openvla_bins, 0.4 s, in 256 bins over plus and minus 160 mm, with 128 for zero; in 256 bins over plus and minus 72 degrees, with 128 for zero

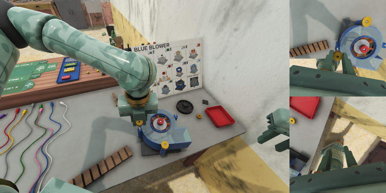R 391 145 349, 0 70 72, 84 39 -38, 34. L -19 90 402, 0 69 72, 99 -8 7, 24. Base. Head 15 46. Camera 527, 0 -70 -72

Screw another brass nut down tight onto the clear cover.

128 128 128 128 128 128 79 128 141 141 128 128 128 0 128 128 128 128 128
